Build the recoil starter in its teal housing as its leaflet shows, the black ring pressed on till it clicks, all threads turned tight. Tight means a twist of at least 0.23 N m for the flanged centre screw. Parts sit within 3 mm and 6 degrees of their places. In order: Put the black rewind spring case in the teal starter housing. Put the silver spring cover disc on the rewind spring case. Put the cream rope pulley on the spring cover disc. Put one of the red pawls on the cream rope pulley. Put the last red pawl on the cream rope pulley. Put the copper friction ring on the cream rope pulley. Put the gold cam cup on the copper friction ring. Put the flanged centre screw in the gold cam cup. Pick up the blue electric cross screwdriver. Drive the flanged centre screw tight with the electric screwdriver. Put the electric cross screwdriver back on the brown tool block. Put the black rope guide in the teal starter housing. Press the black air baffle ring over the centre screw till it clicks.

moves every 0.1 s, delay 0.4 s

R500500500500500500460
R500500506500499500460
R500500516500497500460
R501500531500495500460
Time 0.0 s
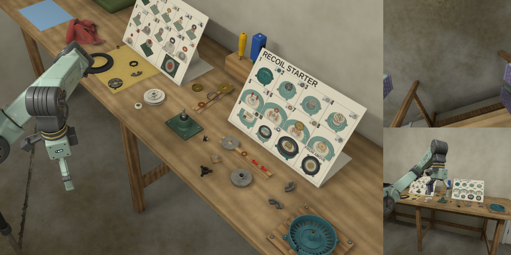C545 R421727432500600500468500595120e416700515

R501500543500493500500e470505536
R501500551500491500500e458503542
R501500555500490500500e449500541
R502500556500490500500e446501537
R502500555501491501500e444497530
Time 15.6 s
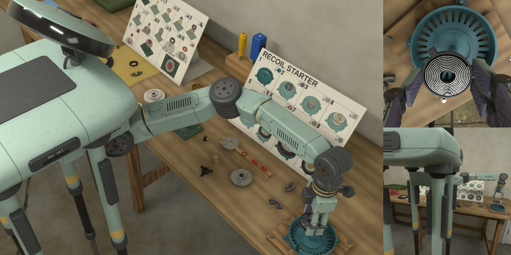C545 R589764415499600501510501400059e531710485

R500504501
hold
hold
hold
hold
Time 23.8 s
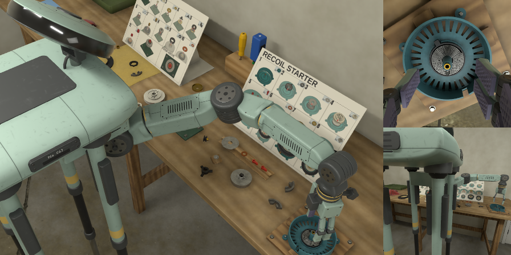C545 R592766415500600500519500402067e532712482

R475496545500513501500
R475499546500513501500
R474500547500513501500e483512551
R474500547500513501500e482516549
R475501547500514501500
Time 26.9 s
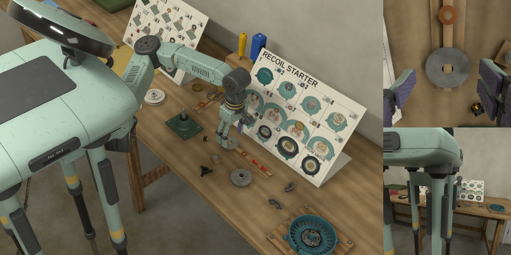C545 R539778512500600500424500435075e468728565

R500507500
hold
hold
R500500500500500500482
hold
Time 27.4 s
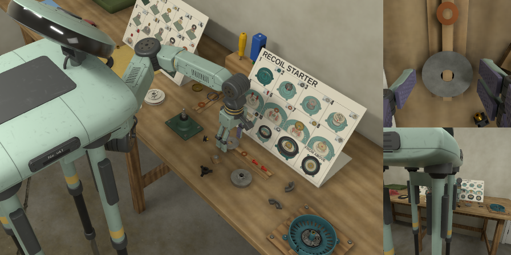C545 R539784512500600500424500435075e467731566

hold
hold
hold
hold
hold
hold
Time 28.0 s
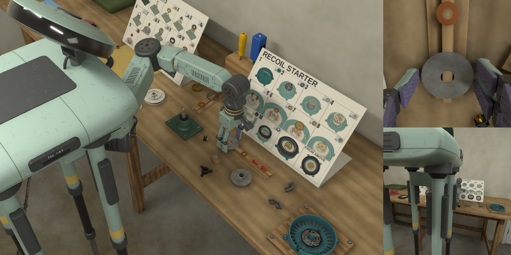C545 R539784512500600500424500435061e468731566

R500497500
R500494500
R500490500
R500487500
R500482499500503500500
R502477496500506500500
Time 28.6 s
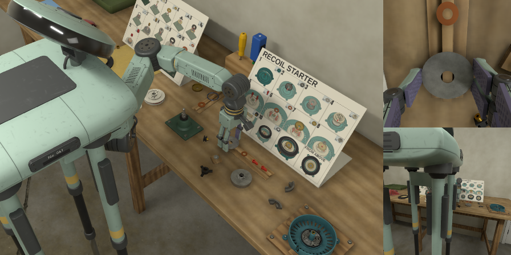C545 R539783512500600500424500435060e468731566

R506469489500510500500e511478493
R512464479500514500500e519467488
R518468468500515500500
R523476459500516500500
R526487454500516500500
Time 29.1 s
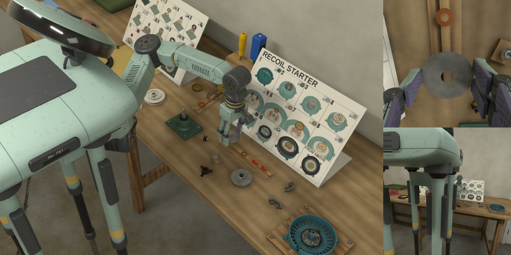C545 R539774510500600500420500439060e468727565

R527493453500515500500
R526497451499515499500
R526499453499515499500
R527500452500516499500
R527501453500516499500
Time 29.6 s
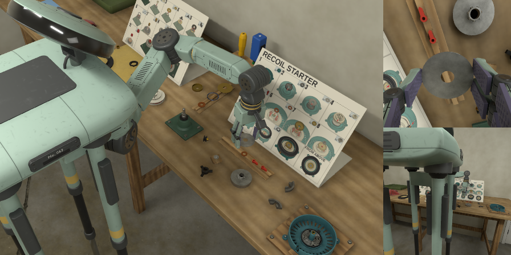C545 R550761491499600500407499464060e486715556

R527501452500516499500
R527500452499516499500
R527500452499515499500
R527501452500515499500
R527501453500515499500
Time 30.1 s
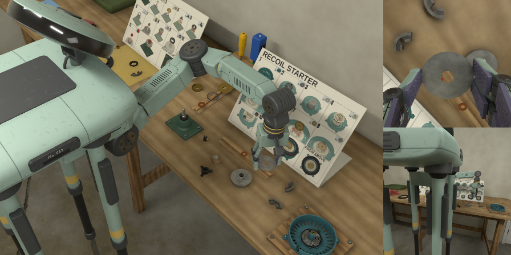C545 R564760465499600500400499492060e509714538

R527501453499516499500
R527503453499516499500
R527506454500515499500
R525512457500515499500
R522518461500515499500
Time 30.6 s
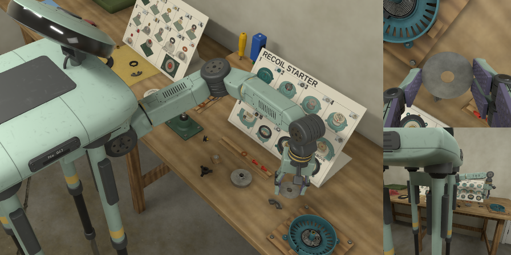C545 R578760440499600500402499521060e525715514

R516522474500512498500
R509522487499508498500
R504517497
R501510500
R500505501500500500500
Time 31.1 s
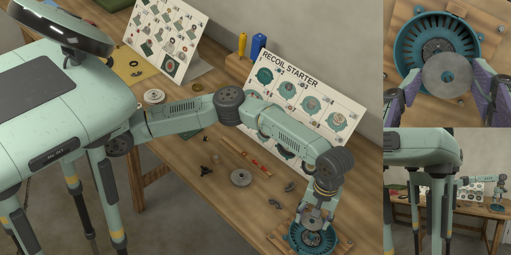C545 R591766417499600500412498547060e533719486

R500504500
hold
hold
hold
hold
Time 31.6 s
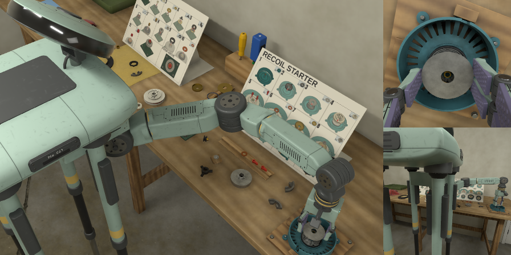C545 R592772415500600500414500552060e534723484

R500503501
R500505501
R500505500
hold
R500501500
R500501500
R500502500
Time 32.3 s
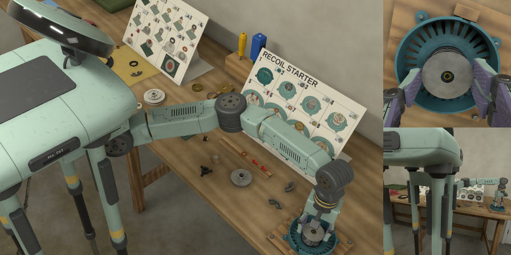C545 R592774415500600500414500552060e534723484

hold
R500502500
R500504500
R500506500
R500506501
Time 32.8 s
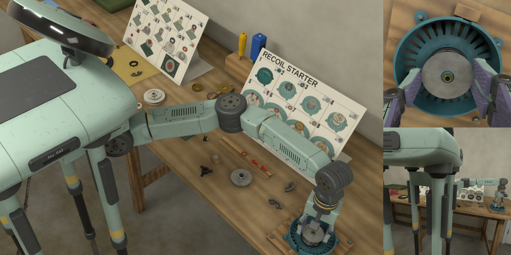C545 R592775415500600500414500552060e535724484

R500505501
R500505500
R500506500
R500506500
R500505500
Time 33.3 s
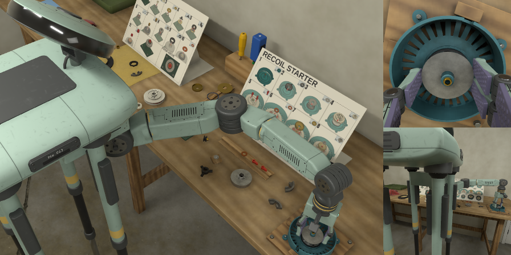C545 R592777415500600500414500552060e535725484

R500503500
R500502500
hold
hold
R500500500500500500510
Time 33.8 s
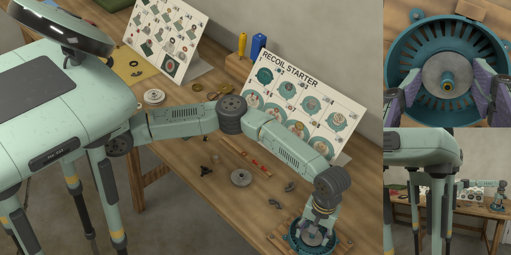C545 R592780415500600500414500552060e535726485

R500500500500500500508
hold
hold
hold
R500495500
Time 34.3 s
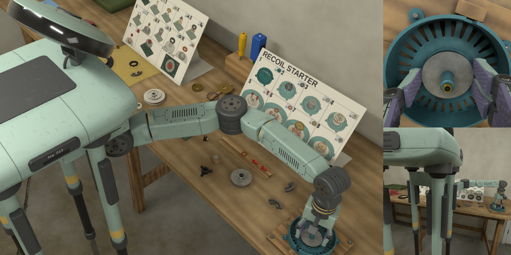C545 R592781415500600500414500552064e535727485

R500488500
R500479499
R500473500
R500472500
R500478500
R500486499
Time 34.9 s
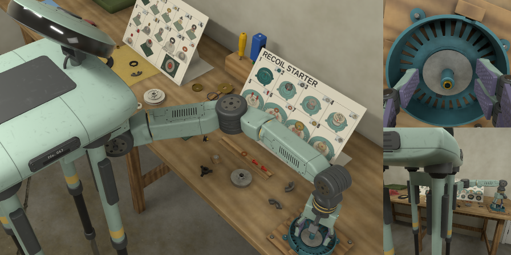C545 R592778415500600500414500552068e535726484

R500495500
hold
hold
R500499501
R498494507
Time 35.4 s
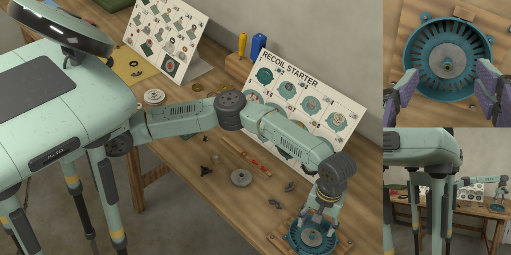C545 R592766415500600500414500552068e534720482

R495489516
R491488530
R487490542
R484493550
R483496552
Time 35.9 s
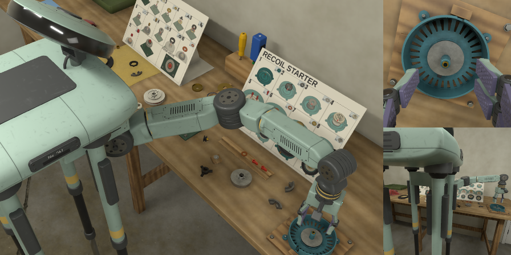C545 R592765417500600500414500552068e534719483

R483498553
R483499552
R483500554e478505546
R483500554
R483500553
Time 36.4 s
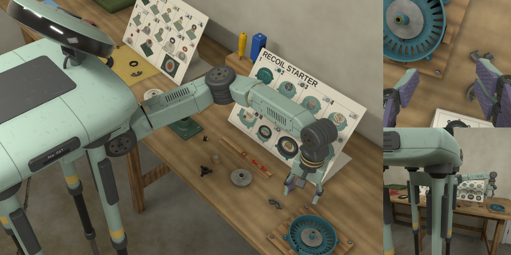C545 R584760440501600500414501552068e528716507

R483500553
R482500554
R482501553e464490533
R481500552e462488530
R480499550e463496528
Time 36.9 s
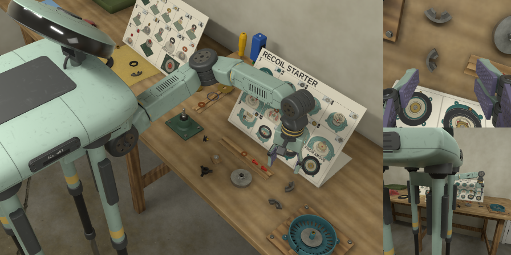C545 R575760468501600499414501552068e516718531

R477500550
R474501549
R471500547
R469500545
R466500542e451491516
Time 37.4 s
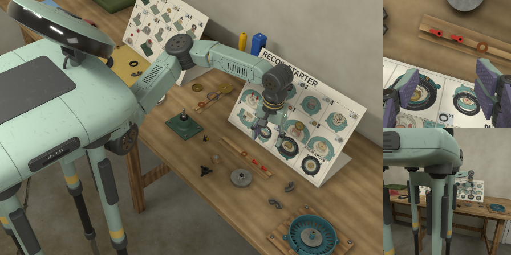C545 R564760499501600499414501552068e493716552

R463500540e449488512
R461499538e449496511
R459500536
R457501534
R455500532e446493499
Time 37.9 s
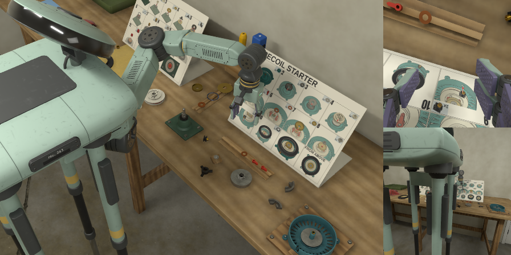C545 R549760520501600500414501552068e473717562

R454500530e443490495
R454499528
R454500529e448505492
R454500529e447495485
R453500529e449495482
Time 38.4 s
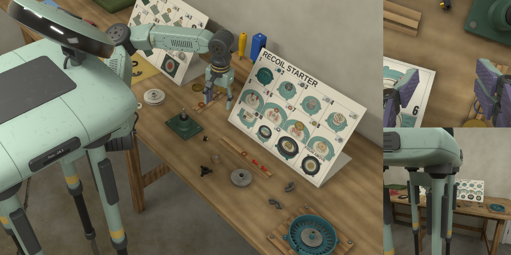C545 R526760539501600500414501552068e444716566

R452500529
R454502529e455502479
R453503529e456496474
R453506528e461501475
R454510528
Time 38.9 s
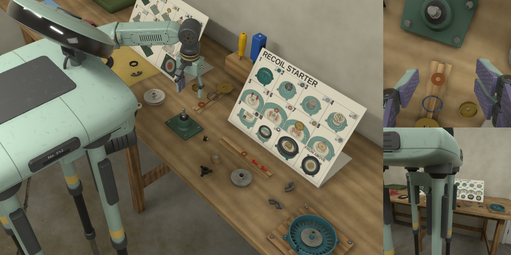C545 R501760554501600500414501552068e414715560

R459517526
R464523523
R477525514
R489523507
R496514502
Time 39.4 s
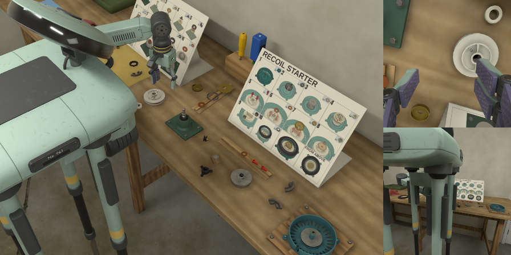C545 R476764570501600500414501552068e392719548

hold
R500500500
hold
R501501500500501500500
R501504500500505500500
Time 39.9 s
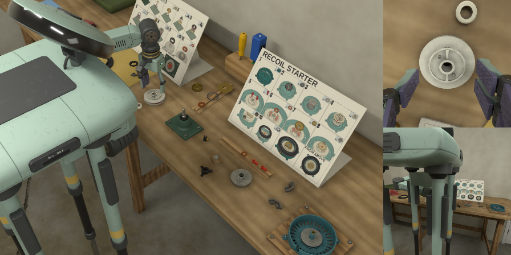C545 R467774575500600499414500552068e384727543

R500507500500509500500
R500509499500511500500
R500510499500511500500
R500511500500507500500
R500512500
R500510499
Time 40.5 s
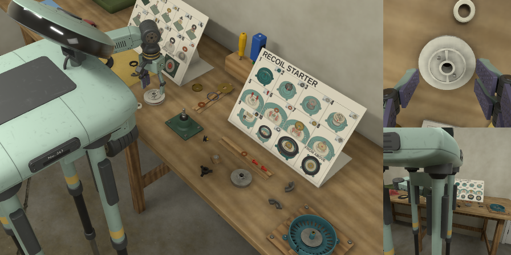C545 R468775575500600500418500557068e384728544

R500507500
hold
hold
R500500500500500500480
hold
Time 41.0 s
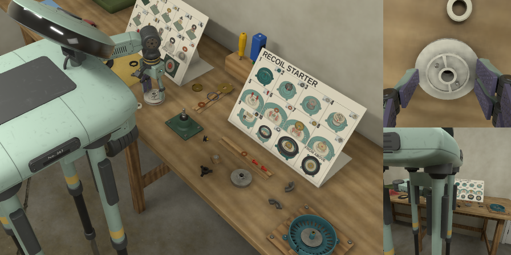C545 R468781575500600499424500566068e384732544

hold
hold
hold
hold
hold
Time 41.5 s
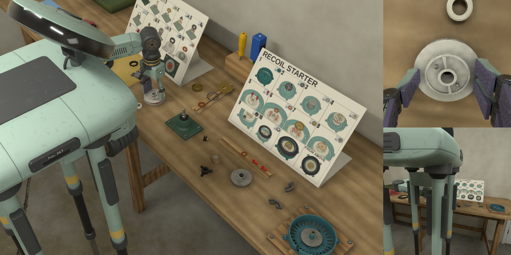C545 R468782575500600500424500565063e384732544

R500500500500500500494
hold
hold
hold
hold
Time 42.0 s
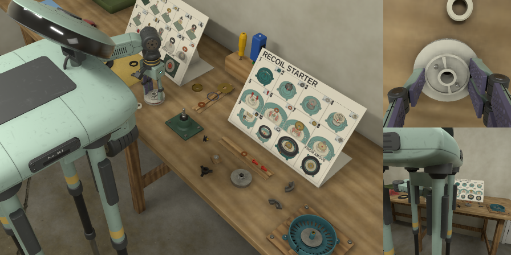C545 R468782575500600500424500565053e384732544

R500497500
R500494500
R500490500
R500486500
R500479499
R501471498500498500500
R504459495500497500500e505468497
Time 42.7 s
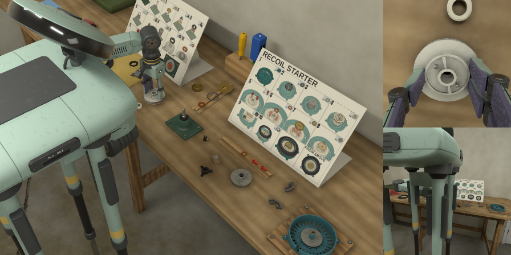C545 R468780575500600500424500565053e384732544

R509450490500496500500e508451493
R516446480500495500500e513451494
R522452472500495500500e516463498
R529463465500496500500e521477507
R534471458499496500500e525483512
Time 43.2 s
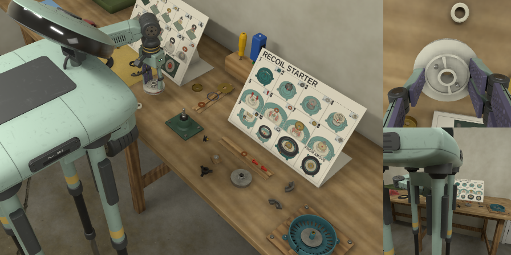C545 R469765573500600500422500563053e385723543

R537482453499496500500e529486515
R538491451499495500500e534495521
R538497452499495500500e537495521
R538500452499495499500e543497522
R539500450499495499500e548493519
